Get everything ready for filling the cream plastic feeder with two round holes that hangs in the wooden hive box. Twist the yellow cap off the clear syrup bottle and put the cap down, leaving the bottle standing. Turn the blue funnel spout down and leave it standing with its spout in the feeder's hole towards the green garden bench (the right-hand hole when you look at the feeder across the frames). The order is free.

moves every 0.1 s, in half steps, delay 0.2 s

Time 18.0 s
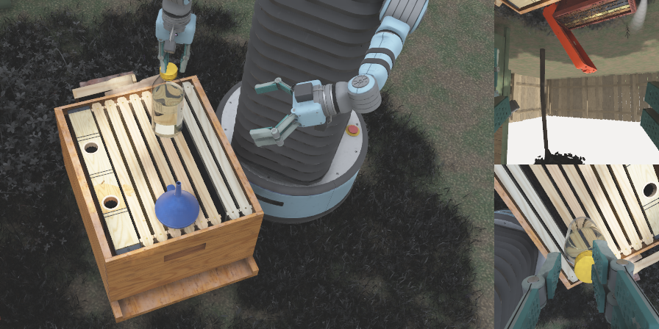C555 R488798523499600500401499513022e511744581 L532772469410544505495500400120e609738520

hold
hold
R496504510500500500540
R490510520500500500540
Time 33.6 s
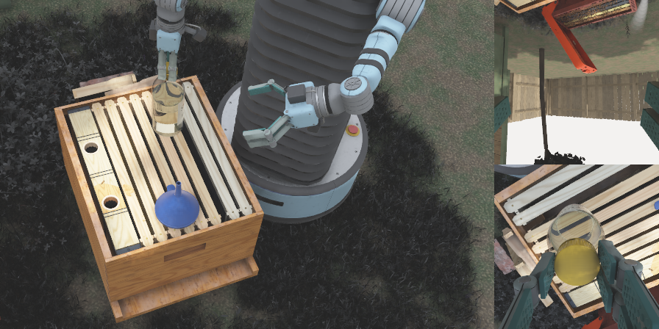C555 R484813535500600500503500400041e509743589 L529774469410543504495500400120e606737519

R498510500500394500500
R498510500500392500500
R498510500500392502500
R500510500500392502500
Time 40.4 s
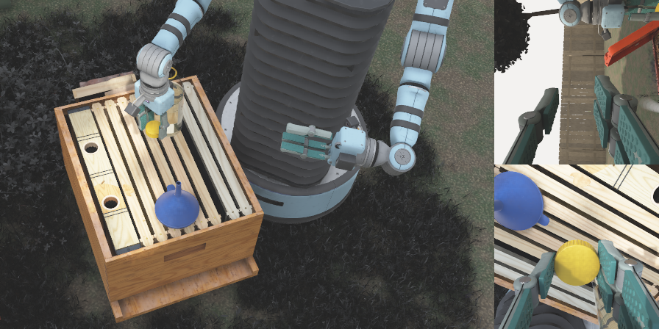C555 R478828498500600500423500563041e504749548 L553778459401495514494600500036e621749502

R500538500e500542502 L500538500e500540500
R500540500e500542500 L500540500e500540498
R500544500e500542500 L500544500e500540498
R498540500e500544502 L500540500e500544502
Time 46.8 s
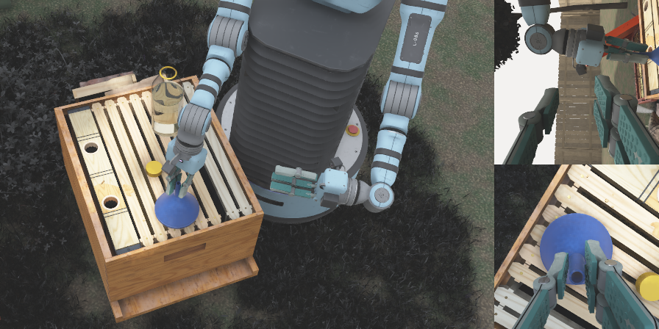C555 R495849469489598483417500556016e518783536 L553816459401495513495600500036e622791504

R502476500500500498500
R508460500502506490500
R514448498504512480500
R524440494506522464500
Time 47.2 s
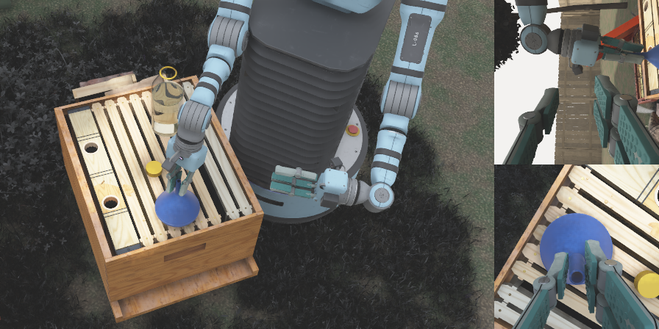C555 R495846469490598483417501556016e518784536 L553816459401495513495600500036e622791504

R534438494507528450500
R538434494507532444500
R538430494507534440500
R540428494509534438500
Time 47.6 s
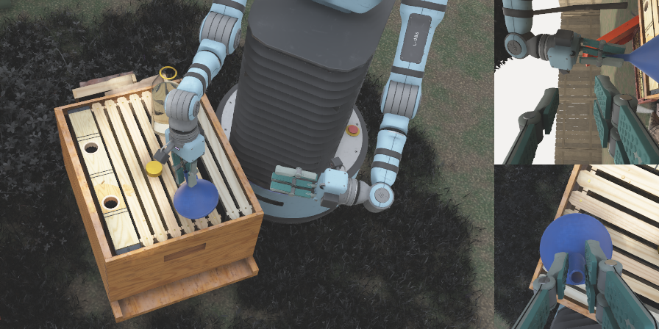C555 R501833467515598486431521570016e513779533 L553816459401495513495600500036e622791504

R538430492509532440500
R534434492509530444500
R528440494509526450500
R518460498506516466500
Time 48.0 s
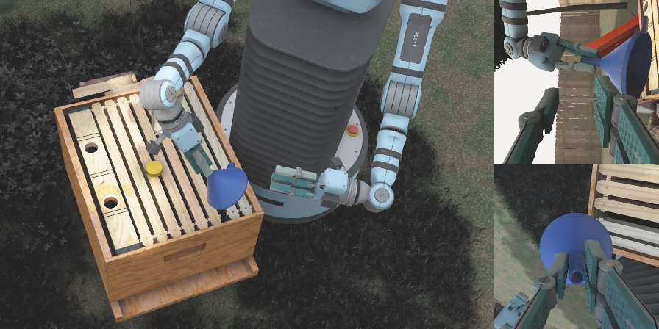C555 R510818466551584483464539585016e504772531 L553816459401495513495600500036e622791504

R508478500502508482500
R504492500
hold
R500500500500500498500
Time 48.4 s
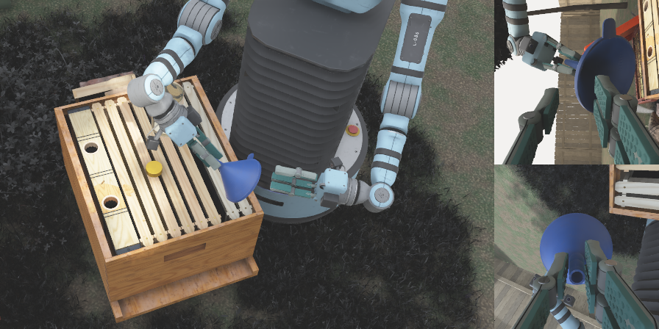C555 R513811465566572480482542589016e501769531 L553816459401495513495600500036e622791504

hold
hold
L490500502
L478498504
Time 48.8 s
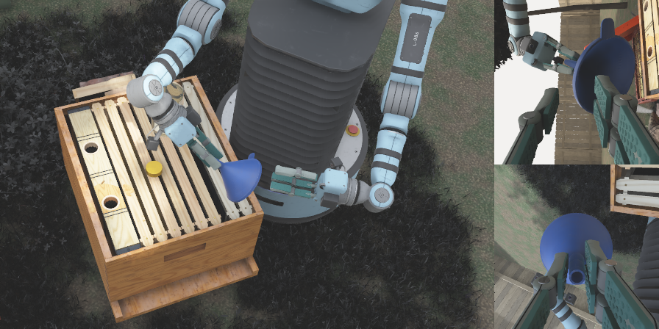C555 R513811465567572480482542589016e500769531 L553816459401495513495600500036e622791504

L462496506
L450496507
L452498509
L460498506
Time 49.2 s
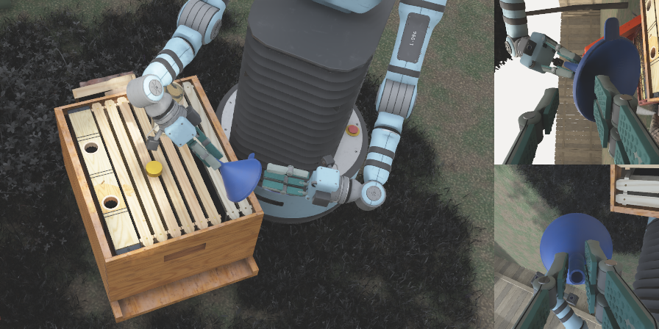C555 R513811465567572480482542589016e500769531 L547815460401494514494600500036e619791504

L476498504
R500498500 L490498502500500498500
L498500500
hold
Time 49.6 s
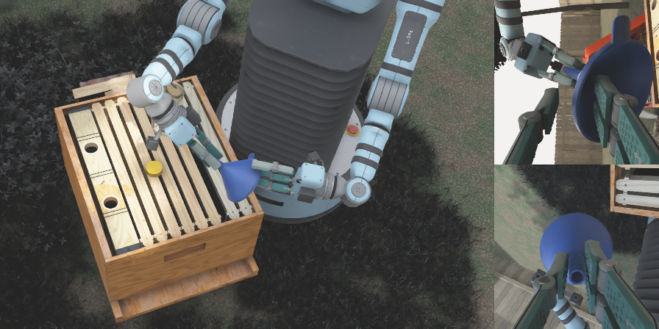C555 R513811465567572480482542589016e500769531 L539815462401495514495600500036e614790504

hold
L500500500500500500464
hold
hold
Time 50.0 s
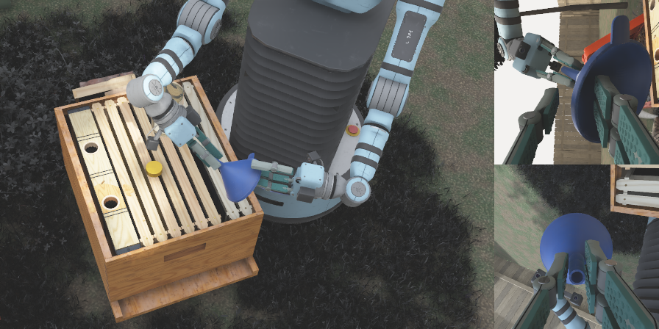C555 R513811465567572480482542589016e500769531 L539815462401495514495600500036e614790504

hold
hold
hold
hold
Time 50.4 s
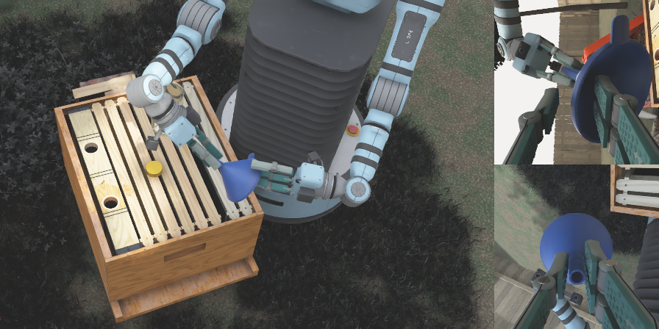C555 R513811465567572480482542589016e500769531 L539815462401495514495600500036e614790504

hold
hold
hold
hold
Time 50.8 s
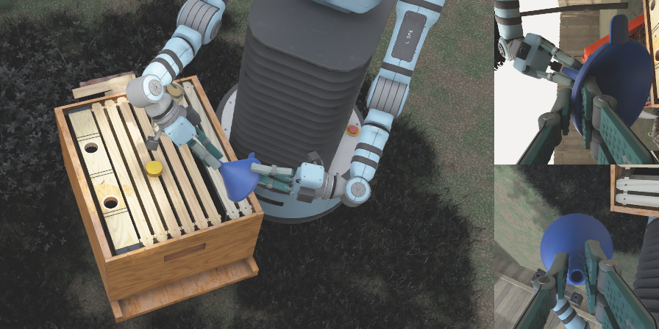C555 R513811465567571480482542589016e500769531 L539815462401495514495600500009e614790504

hold
R500500500500500502500
hold
hold
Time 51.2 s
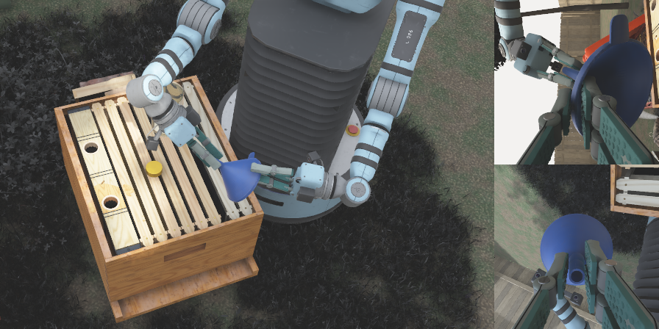C555 R513811465567571480482542589016e500769531 L539815462401495514495600500009e614790504

L500502498
hold
hold
R500498500500500500514
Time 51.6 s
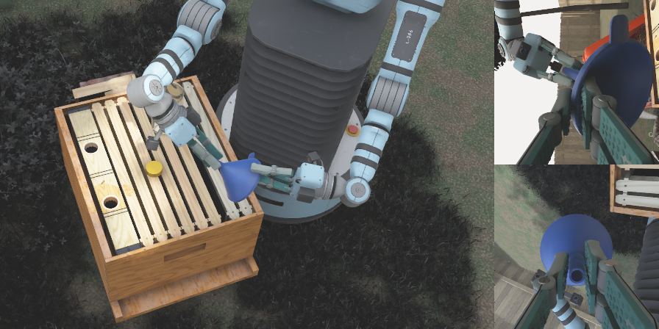C555 R513811465566572480482541589016e500769531 L539815462401495514495600500009e613790504

hold
hold
hold
R498498502500500500506
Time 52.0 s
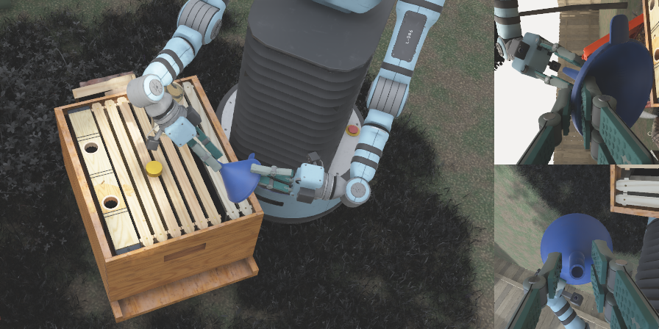C555 R513811465566572480482541589030e500769531 L539815461401495514495600500009e613790504

R490490504
R480480506 L500498500502500500500
R466464508500502500500 L494500500510500496500
R458456508502508500500 L484502498520502490500
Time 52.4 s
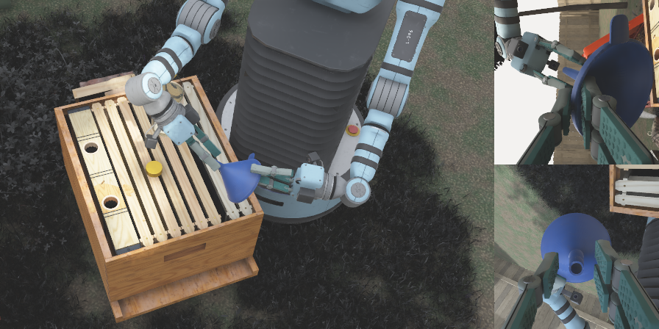C555 R511809465566572480483541589036e500769531 L539815461401495514495600501009e614790504

R456458501506524502500 L470502494536502482500
R462466492510538504500 L460502490552500475500
R468470488512548504500 L456500489558498471500
R474472486510556502500 L456500487560496469500
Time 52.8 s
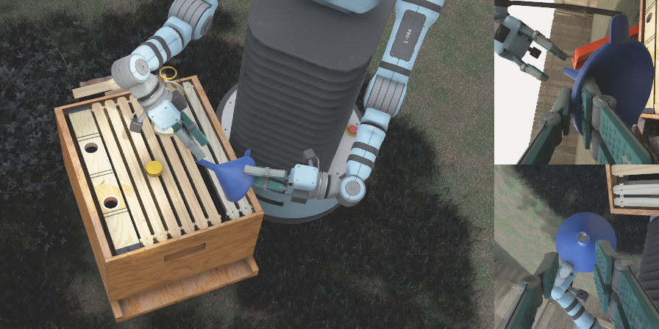C555 R503801466562574474493539592036e495768533 L535815461401502515505598521009e611789503

R480472488508558502500 L458500485560490469500
R482470490508560502500 L460498482560486467500
R484468494504560500500 L460494480560482469500
R484470496502560498500 L460492478558478469500
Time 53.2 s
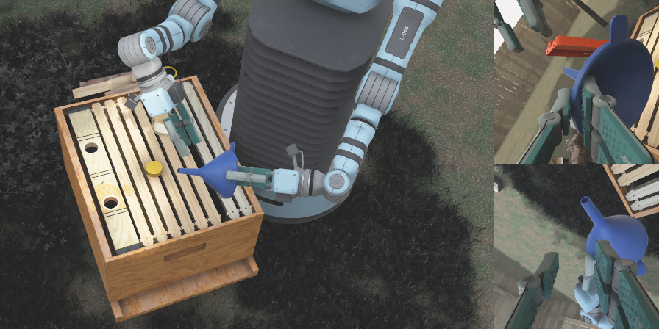C555 R497794464546578457531532590036e495774537 L525816458403518515523575562009e605784500

R486476500500560494500 L462490478556476471500
R488480502498560492500 L462488478556472473500
R488484506498558492500 L464484476554468475500
R490490508498558490500 L466480474552464475500
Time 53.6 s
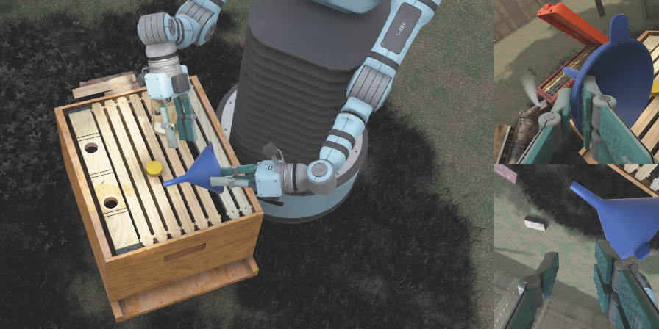C555 R493788463524577441568530567036e498780541 L516814453406533511523535591009e598777498

R490500512496558486500 L468476472550460479500
R490508514496556486500 L470474472544462483500
R492514516498550486500 L476478478536468488500
R494516516500544488500 L484482484524474492500
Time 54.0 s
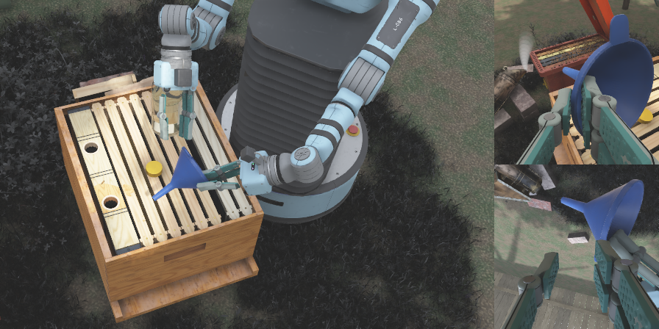C555 R491787466502574433592524530036e504786543 L509809448411546502499495600009e592771497

R496512512500530492500 L490490492512484498500
R498508506500516496500 L496496496506494500500
hold
hold
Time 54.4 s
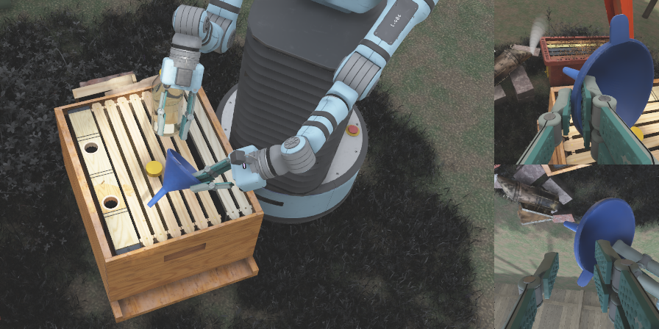C555 R490789469489574433599516503036e511790546 L506806445414551496483480597009e589767497

hold
hold
hold
L500498502
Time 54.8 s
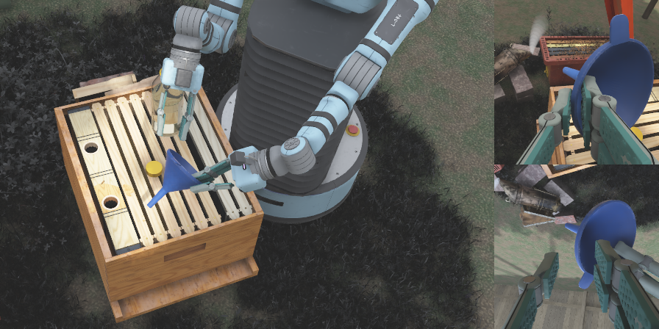C555 R490790469489574434599516501036e511791546 L506806445414551496483480596009e588766496

hold
hold
hold
R500508494
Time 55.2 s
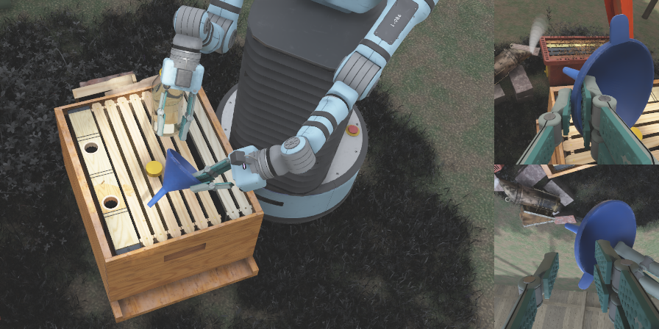C555 R490790469489574434599516502036e511791546 L506806445414551496483480596009e588767497

R498516486
R496528476502500498500
R496536466504502498500
R496536468
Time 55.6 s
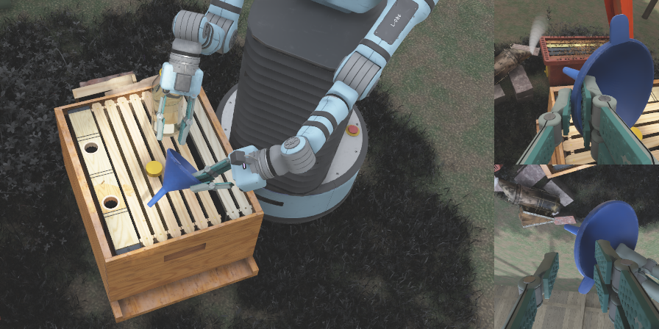C555 R489792466489574434599516502036e512791546 L506806445414551496483480596009e588767497

R498530474
R498518486500500500500
R500508494
hold
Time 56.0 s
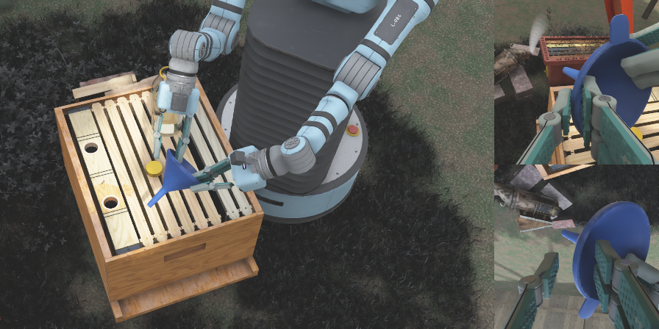C555 R488800460489576436599515501036e513789544 L506806445414551496483480596009e588767497

hold
R500498500500500500464
hold
hold
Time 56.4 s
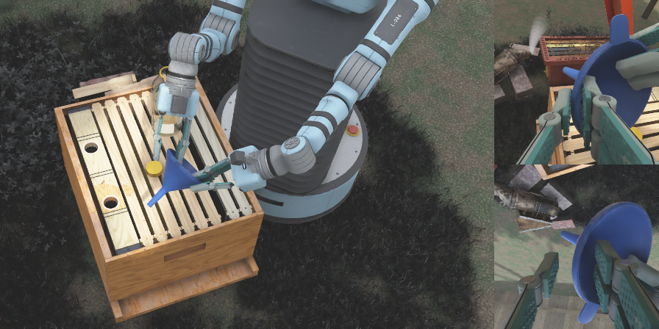C555 R488800460489576436599515501036e513789543 L506806445414551496483480596009e588767497

hold
hold
hold
R500500502
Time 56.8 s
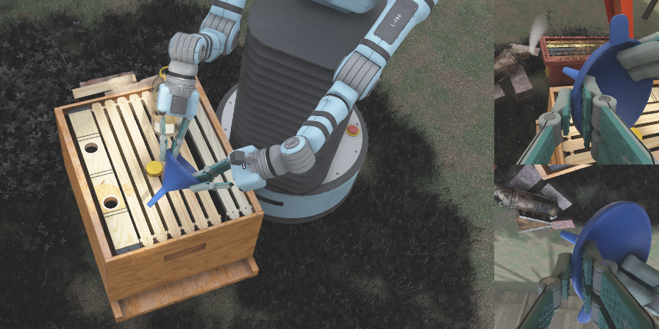C555 R488800459489576436599515501009e513789543 L505806445414551496483479596009e588767497

R500500502500500500500
hold
L502498500
hold
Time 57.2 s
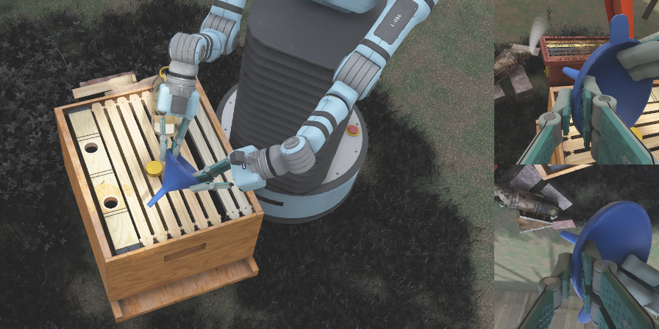C555 R488800459489576436599515501009e513789543 L505806445414551496483480596009e588767497

hold
L502500500500500500513
hold
hold
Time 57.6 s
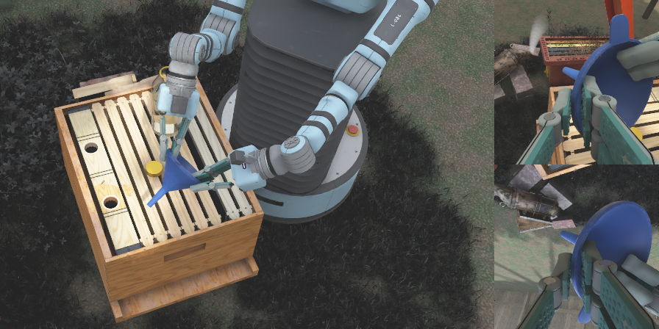C555 R488800459489576436599515501009e513789543 L506806445414551496483480596009e588767497

hold
L502498500500500500514
L510492500
L524484502
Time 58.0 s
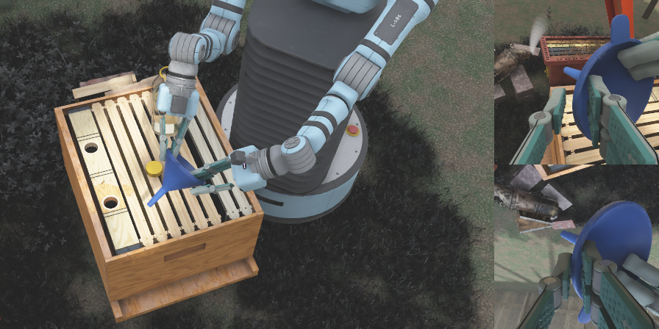C555 R488800460489576436599515501009e513789543 L506806445414551496483480596024e589767497

R496502504500502498500 L544472501
R488508510500506494500 L560464503
R470524526500514484500 L556468505
R453540543500522474500 L542476505
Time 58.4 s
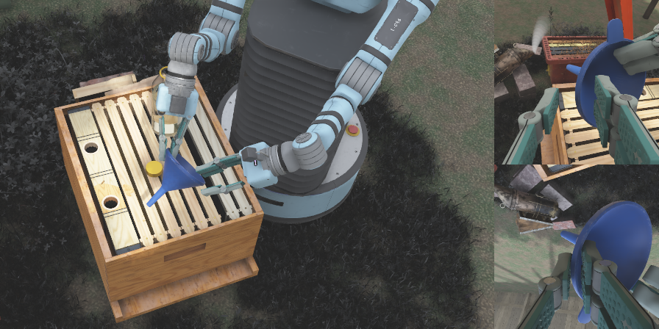C555 R488801460490576436599514500009e513789544 L513801445414551495482480596036e591774499

R439550557500530466500 L522486504
R431554565502536462500
R429554573502538460500
R431552575504538460500
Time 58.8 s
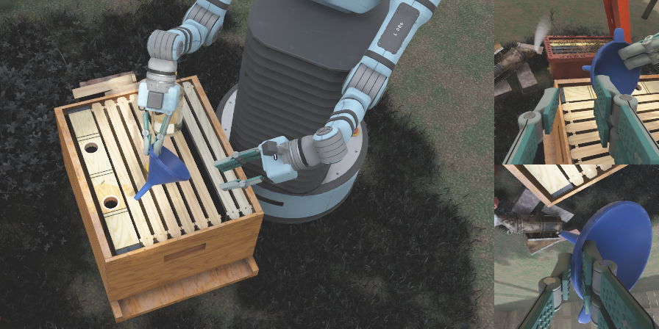C555 R477810470494578437598493482009e503792553 L521797446414551495483480596036e597780501

R435550575504540462500
R435548579506542462500 L502500500500500500540
R437546581506544462500 L502500500500500500540
R437544581506546464500 L500500502500500500540
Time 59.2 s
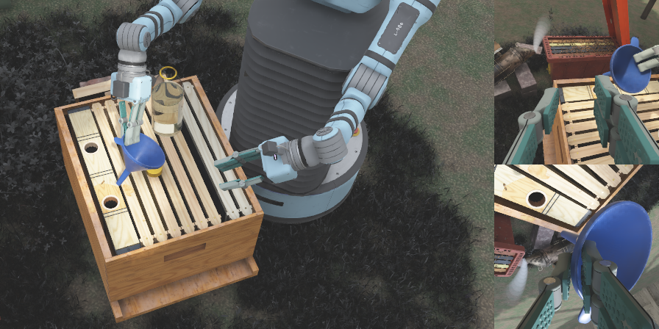C555 R462821486500580440582465454009e488792571 L521797446414551496483480596036e597780501

R439542583506548464500 L500498502500500500540
R439542585506550464500 L500498500500500500540
R439540589506552466500 L500500500500500500532
R443538587506552468500 L500500500
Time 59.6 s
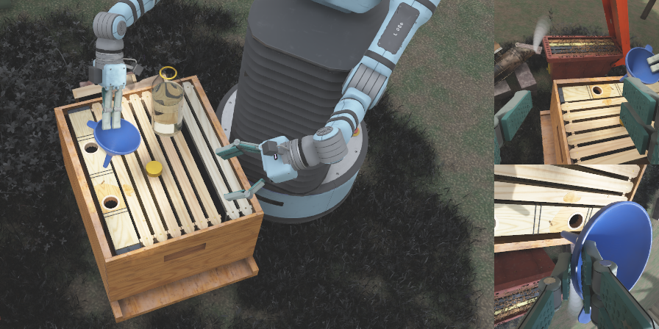C555 R448831504502581442548448429009e479787587 L521797446414551496483480596097e597780501

R453530575506544474500
R461524560506536480500
R478514534504522490500
R490506516504510496500
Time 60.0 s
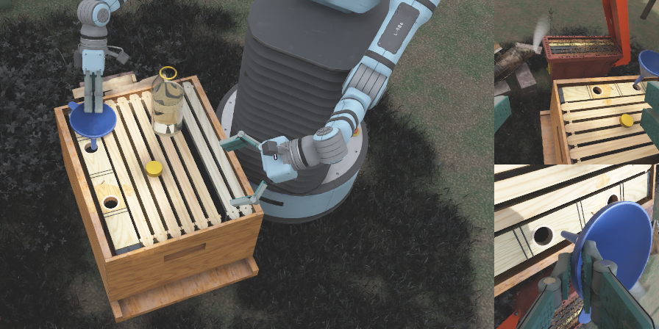C555 R437838521501583444507444417009e474781599 L521797446414551496483480596120e597780501

R498502504502504500500
hold
hold
hold
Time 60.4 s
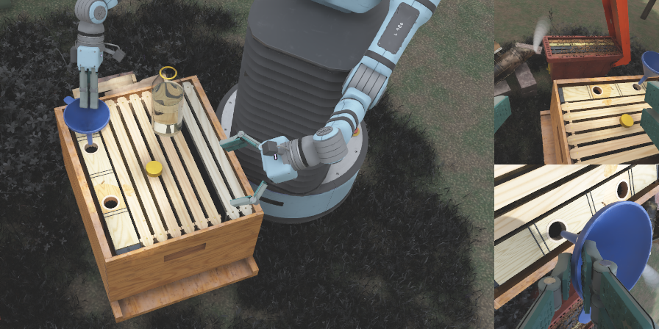C555 R434840525499584446499446416009e473779601 L521797446414551496483480596120e597780501

R500508502
R500518504502500500500
R500534502504500498500
R498548502
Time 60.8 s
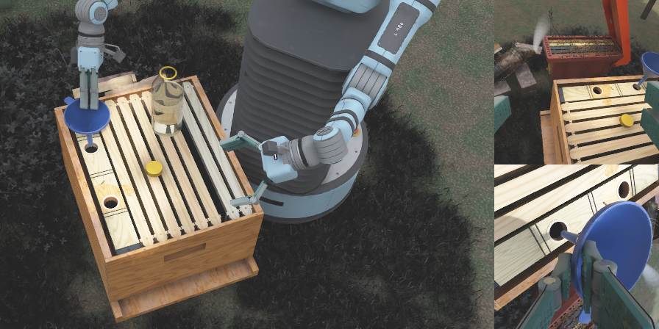C555 R434841525500584446499446416009e473780601 L521797446414551496483480596120e597780501

R500558502
R500562502
R500554502
R502546502
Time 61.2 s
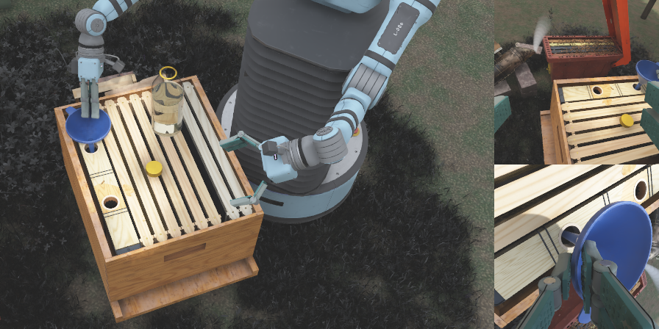C555 R434852525501585447498447415009e476784595 L521797446414551495483480596120e597780501

R502530500
R502518500
hold
hold
